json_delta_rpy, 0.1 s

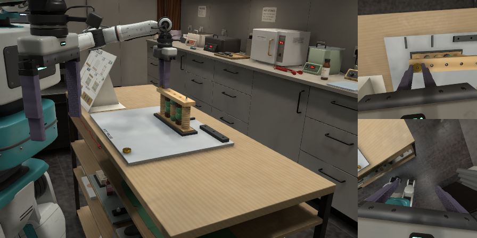R 318 -195 274, 0 0 -100, 0 -100 0, 128. L 341 640 165, 0 0 -100, 68 -73 0, 28. Base. Camera 655 -749 493, -16 93 -32, 98 18 3

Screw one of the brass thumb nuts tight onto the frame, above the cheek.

{"left": {"rotation": {"roll": 0.0, "pitch": 0.0, "yaw": -2.4}, "grip": 0.00}}
